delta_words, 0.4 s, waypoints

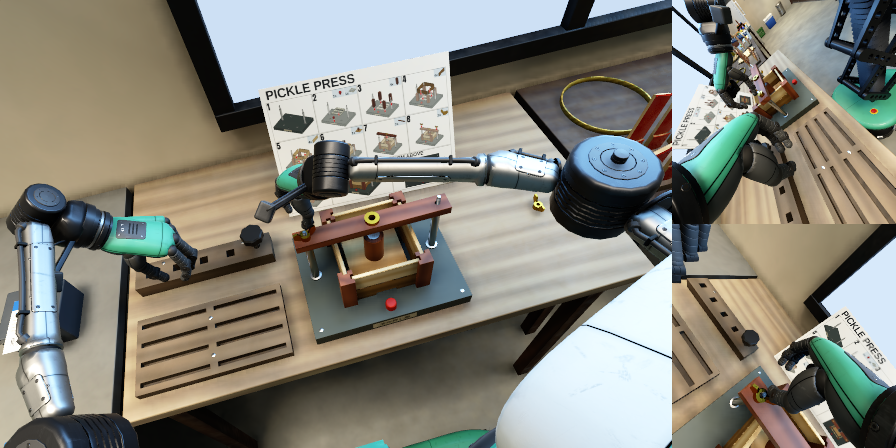R -123 604 462, -1 100 0, -60 -1 80, 36, tips 21 26 124, 24 77 125, 7 77 125, -10 40 66, -21 39 59. L -337 599 349, 1 100 0, -98 0 -22, 19, tips 15 -30 125, 24 -64 125, 7 -64 125, -9 -40 66, -22 -39 59. Base. Camera 796, -8 81 58, 100 10 0

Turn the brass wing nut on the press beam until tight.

R left 1 down 2 near 27 cw 2 tipright 1 open 9t488491501i500500500m500500500r500500499l500500500 L right 1 tipaway 0 close 1t500500499i500500500m500500500r500500500l500500500 B500500499
